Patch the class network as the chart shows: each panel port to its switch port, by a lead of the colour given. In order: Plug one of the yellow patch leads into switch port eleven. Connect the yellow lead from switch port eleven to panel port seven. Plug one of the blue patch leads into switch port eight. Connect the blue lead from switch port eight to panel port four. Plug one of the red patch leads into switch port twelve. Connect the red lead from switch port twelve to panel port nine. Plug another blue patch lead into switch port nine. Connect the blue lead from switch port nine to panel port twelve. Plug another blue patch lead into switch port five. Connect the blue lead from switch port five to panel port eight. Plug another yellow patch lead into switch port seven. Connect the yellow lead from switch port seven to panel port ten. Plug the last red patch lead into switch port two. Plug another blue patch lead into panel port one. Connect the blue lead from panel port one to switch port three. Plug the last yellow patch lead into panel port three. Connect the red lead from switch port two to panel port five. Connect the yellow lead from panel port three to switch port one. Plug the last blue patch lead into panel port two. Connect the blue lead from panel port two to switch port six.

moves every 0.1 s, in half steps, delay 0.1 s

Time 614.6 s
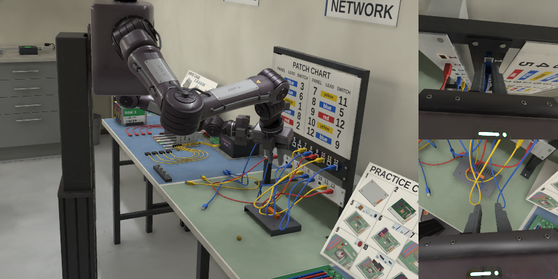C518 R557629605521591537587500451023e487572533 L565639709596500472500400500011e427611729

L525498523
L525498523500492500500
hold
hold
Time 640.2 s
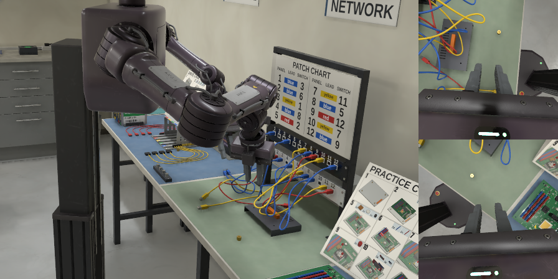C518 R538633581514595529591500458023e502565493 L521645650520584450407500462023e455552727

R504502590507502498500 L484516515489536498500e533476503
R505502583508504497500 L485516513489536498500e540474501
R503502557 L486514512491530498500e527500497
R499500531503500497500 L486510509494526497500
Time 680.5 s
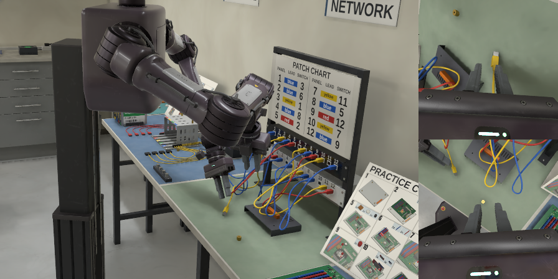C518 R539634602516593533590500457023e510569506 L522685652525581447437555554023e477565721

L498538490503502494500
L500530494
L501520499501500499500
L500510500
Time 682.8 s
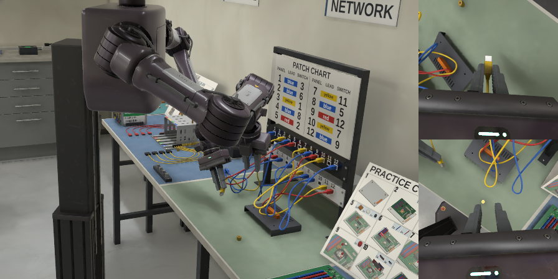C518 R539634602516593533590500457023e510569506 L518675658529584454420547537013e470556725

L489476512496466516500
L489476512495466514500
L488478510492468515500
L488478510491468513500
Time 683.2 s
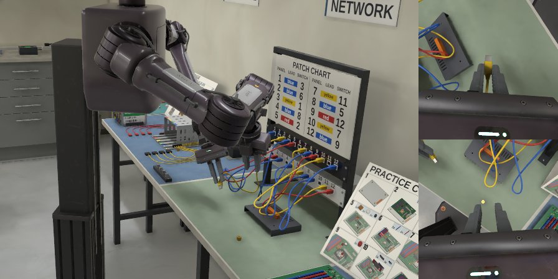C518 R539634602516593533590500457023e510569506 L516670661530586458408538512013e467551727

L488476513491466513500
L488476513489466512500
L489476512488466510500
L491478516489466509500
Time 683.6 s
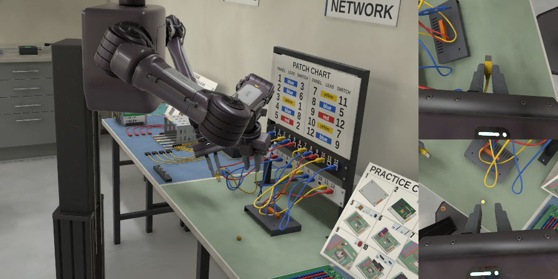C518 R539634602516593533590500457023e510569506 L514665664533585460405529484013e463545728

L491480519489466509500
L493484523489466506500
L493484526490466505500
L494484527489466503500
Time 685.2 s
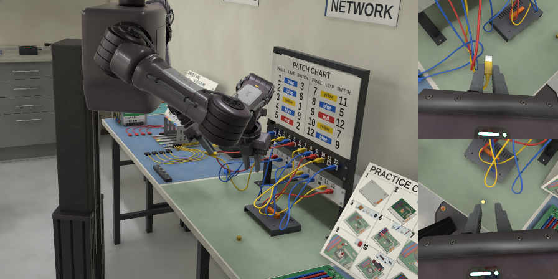C518 R539634602516593533590500457023e510569506 L510653688563576483472502404013e453531727

L512486522494464495500
L525486520498464496500
L535486518500462497500
L538484515500462497500
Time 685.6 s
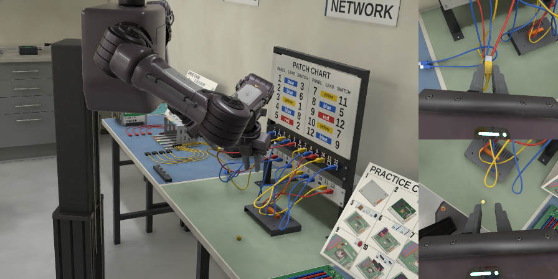C518 R539634602516593533590500457023e510569506 L516650693568573500500500400013e454533728

L539484517501464496500
L539486517501464496500
L539488517501464496500
L542490517500468497500
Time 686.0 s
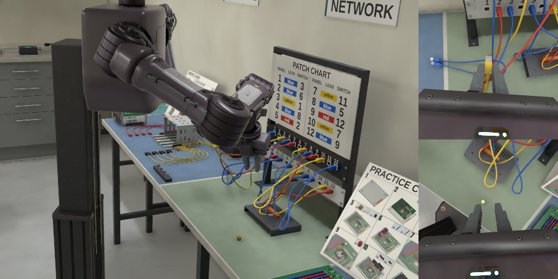C518 R539634602516593533590500457023e510569507 L525647698567571519528500404013e456537728

L545496519501474499500
L551506522501484499500
L558514526
L561518526500498500500
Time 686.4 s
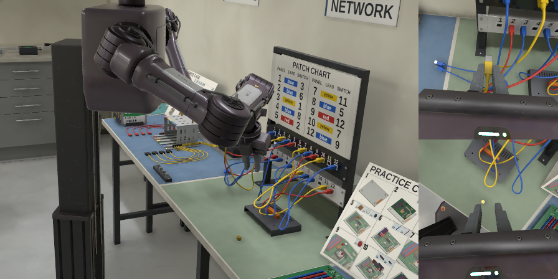C518 R539634601516593533590500457023e510569507 L537649703565570529541500409013e460542728

L559520524
L558522520
L557524512
L552526496
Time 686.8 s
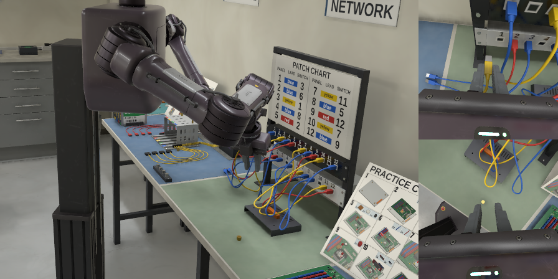C518 R539634602516593533590500457023e510569506 L551654708565571529541500409013e466548727

L545528487
L538520488
L531510496
L521502500
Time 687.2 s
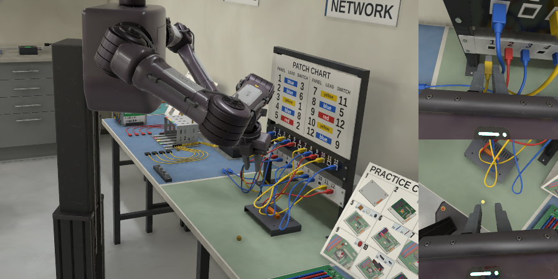C518 R539634601516593533590500457023e510569506 L560659707564571529541500409013e473554725

L511498502
L504498501
hold
hold
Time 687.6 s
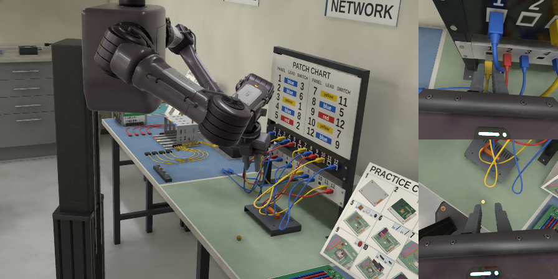C518 R539634602516593533590500457023e510569506 L562659707565571529541500409013e474554725

hold
hold
L500500497
L501500499501500499500
L506500503
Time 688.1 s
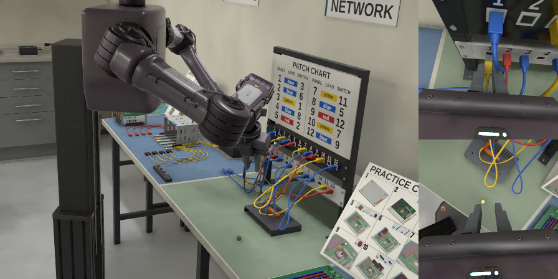C518 R539634602516593533590500457023e510569506 L562660707565571529541500409013e474555725

L510500504e514500497
L511498502
L513496504
L513498506
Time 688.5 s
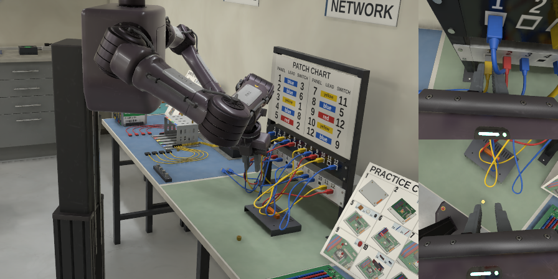C518 R539634601516593533590500457023e510569506 L564660708565570529541500409013e476555724

L517498508
hold
hold
L503500503
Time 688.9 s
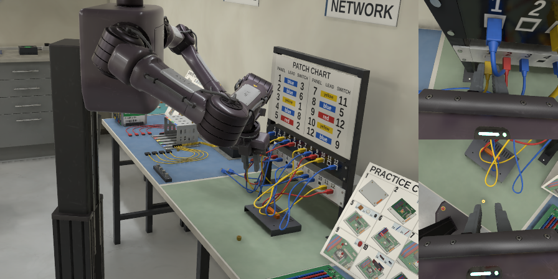C518 R538634601517593534590500457023e510569507 L564660708564571529541500409013e476555724

L493500499
L489502498
L487504496
L491506498
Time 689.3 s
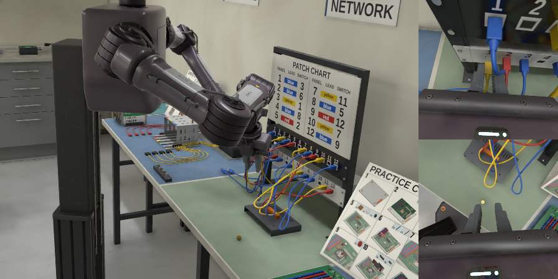C518 R540634602516593533590500457023e510569507 L564660708566570529541499409013e475555724

L496508499
L506502503
L510498504
L512498505
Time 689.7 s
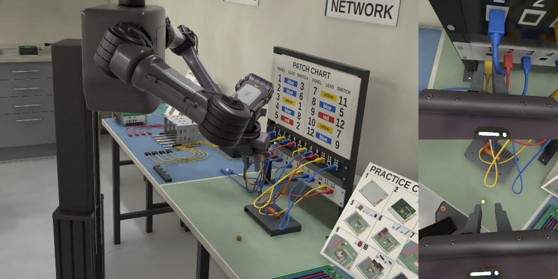C518 R539634601516593533590500457023e510569507 L563661708565571529541500409013e476555724

hold
hold
hold
L510494504
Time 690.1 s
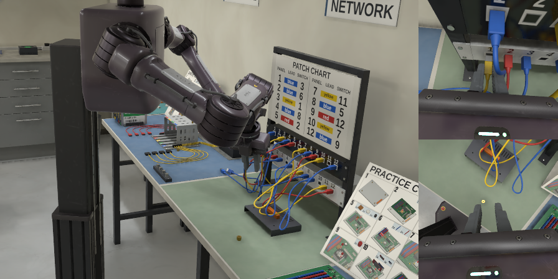C518 R539634601516593534590500457023e510569507 L563661708564571529541500409013e476555724

L510492504
hold
hold
L512488505
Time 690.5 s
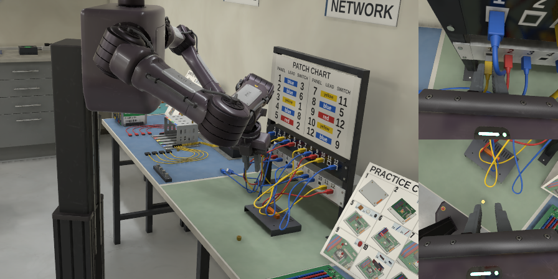C518 R539634602516593533590500457023e510569507 L563661708564572529541500409013e476555724

L512486505
hold
hold
hold
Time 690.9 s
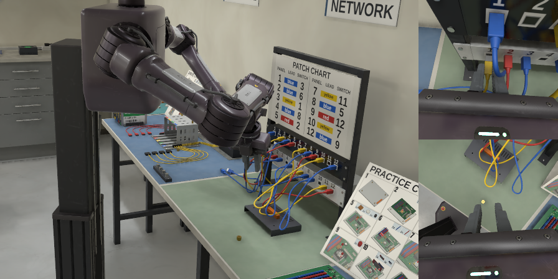C518 R539634602516593533590500457023e510569507 L563661708563572528540500409013e475555724

hold
hold
L513486504
L513484504
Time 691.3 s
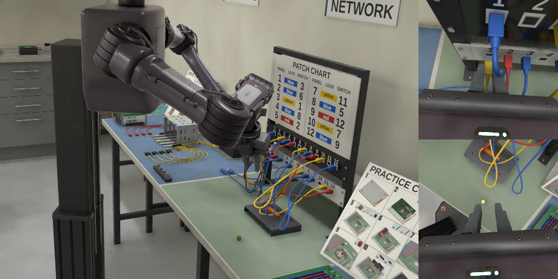C518 R539634601516593533590500457023e510569507 L563661708563572528540500409013e475554724

L510486504
hold
hold
hold
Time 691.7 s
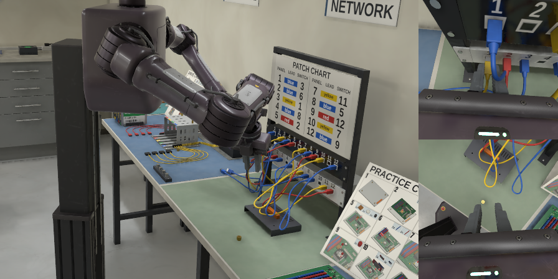C518 R539634602516593533590500457023e510569506 L564660708564571529541500409013e475554724

hold
L507494504
L512496505
L513498506
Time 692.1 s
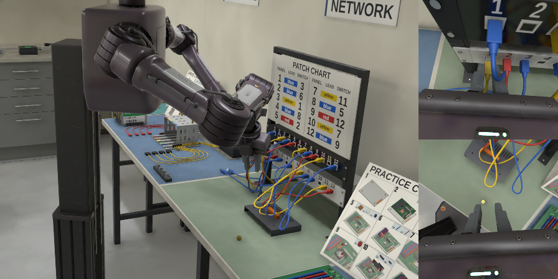C518 R539634601516593533590500457023e510569506 L565660708564571529541500409013e476555724

L513500506
hold
hold
hold
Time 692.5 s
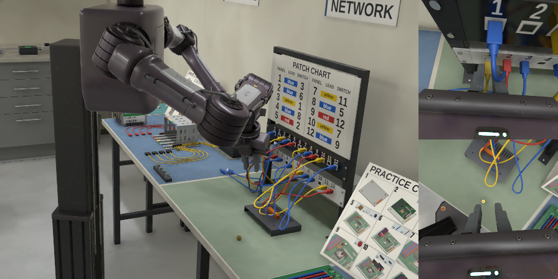C518 R539634601516593534590500457023e510569507 L565660708564571529541500409013e476555724

L519498509501500496500
L525496512503500494500
L530492514504498493500
L536490517
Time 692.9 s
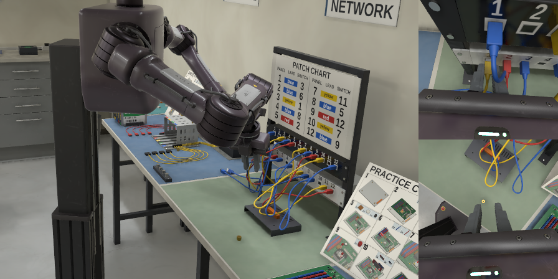C518 R538634601517593534590500457023e510569507 L565660709565570529540500408013e476555724

L536490517502498491500
L526492513
L517494508501498493500
L509496505501498496500
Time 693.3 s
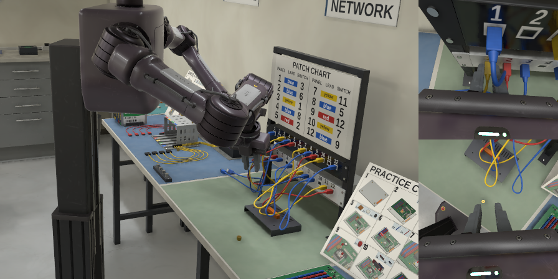C518 R539634601517593534590500457023e510569507 L566660709565570529540500409013e477556724

L501498501500498497500
L496500499
hold
L496500499500500500500
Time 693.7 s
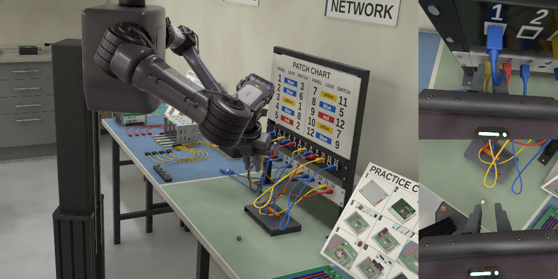C518 R539634602516593533590500457023e510569507 L566660709566570529541500409013e476555724

hold
hold
L497500497500500500510
hold
hold
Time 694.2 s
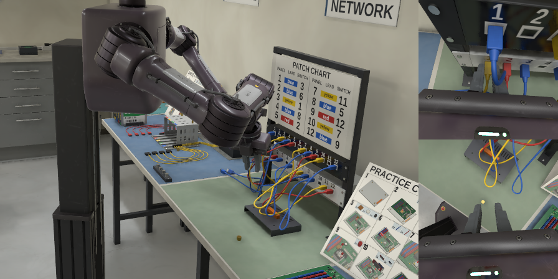C518 R539634602516593533590500457023e510569506 L566660709566570529541500409016e476555724

hold
L496494496
L481486491
L465476485
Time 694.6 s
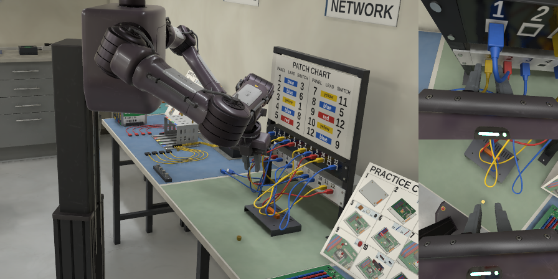C518 R539634602516593533590500457023e510569506 L564659708565570529541500409023e475554725

L448468477
L432462471
L419462464
L412464460
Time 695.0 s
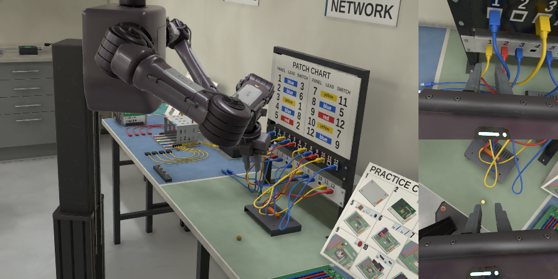C518 R539634602516593533590500457023e510569506 L550651702565570529541500409023e467548727

L413466459499502501500
L420468460499506504500
L439472457499516507500
L456478457498526511500
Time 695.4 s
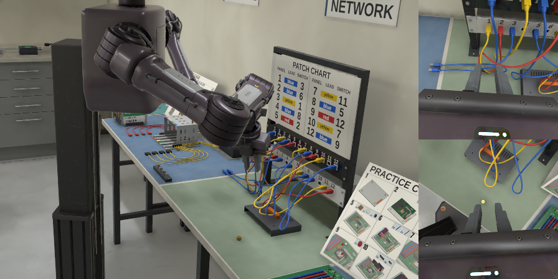C518 R539634601516593533590500457023e510569506 L534644693565572524535500406023e459540728

L466480458496530513500
L470480459496532516500
L473480459498534517500
L474480457498534517500e469480496
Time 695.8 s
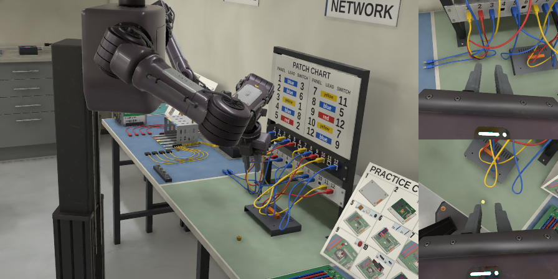C518 R539634602516593533590500457023e510569507 L527640684559580507511500401023e452532727

L473482456498534517500
L473482456501534517500
L473482459502532518500
L477482460502530515500
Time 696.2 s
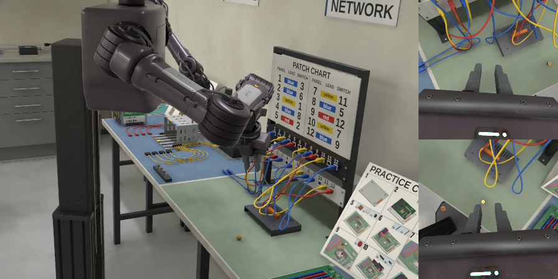C518 R539634602516593533590500457023e510569507 L522636675548587493486500401023e447529727

L480486468502524513500
L486490479502516510500
L491494489502508504500
hold
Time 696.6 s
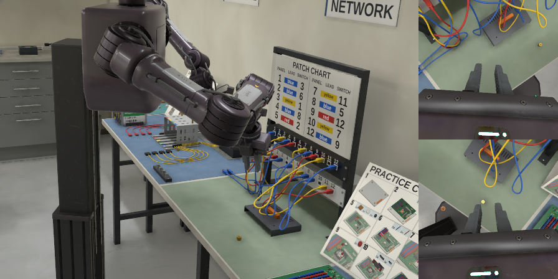C518 R539634601516593533590500457023e510569507 L519634670541591488473500404023e448530727

L497498497
hold
hold
B500504506
B500511516
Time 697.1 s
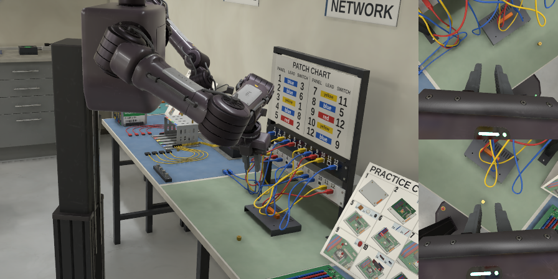C518 R539634602516593534590500457023e511569508 L519634671541591489473500404023e447530727

B500519527
B500526537
B499533547
B498538556
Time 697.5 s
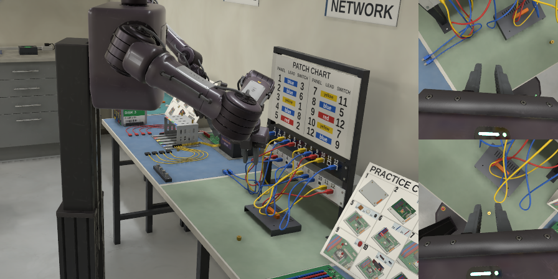C518 R538634625512593535595500468023e520569528 L511634690542591494484500401023e433530739

B498543563
B498547569
B498550573
B497551575
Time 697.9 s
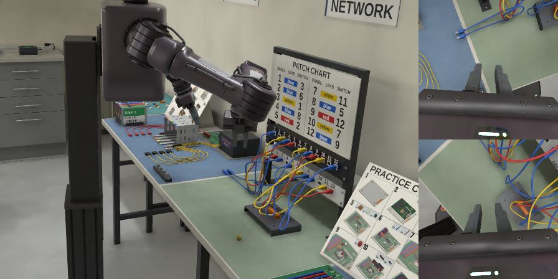C518 R530634666505593537599500488023e533569567 L489634725542591502505500400023e403529756

B497552577
B497552576
B497550574
B497548570
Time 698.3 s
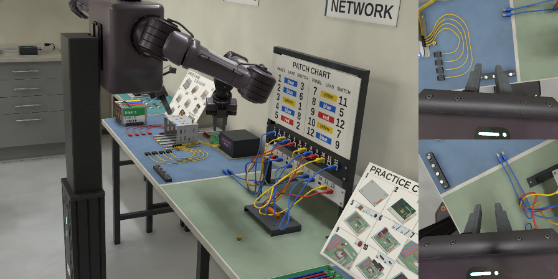C518 R510634710496593537599500512023e536569614 L457634757541591512528500404023e366529767

B498544564
B499539556
B499532548
B499526539
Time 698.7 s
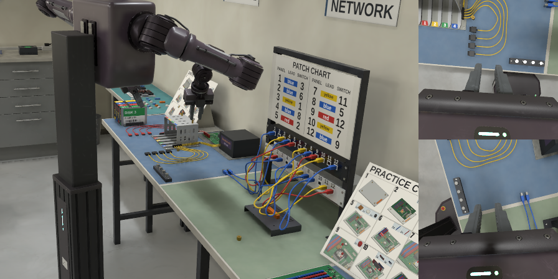C518 R488634739490593535596500529023e532569649 L427634776538591519545500411023e337530770

B500519529
B500512518
hold
hold
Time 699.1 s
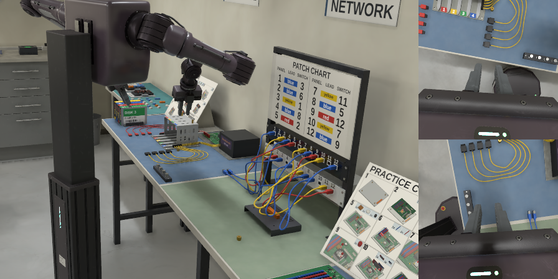C518 R480634748487593535594500535023e529569660 L417634781537590521550500414023e327530769

hold
hold
hold
hold
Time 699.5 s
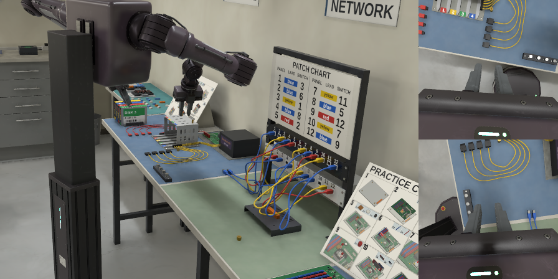C518 R481634747487593535594500535023e529569660 L418634780537591521550500414023e327530769

R520520499501498501500
R547542496504496501500 L501498496
R565558494504496501500
R571564494504496501500
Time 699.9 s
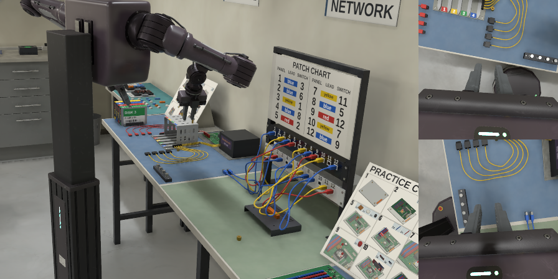C518 R489642748486592536593500537023e529571654 L417634781537591521550500414023e327530769

R571566497506496503500
R568566500506496503500
R568564500506494503500
R569564498507494501500
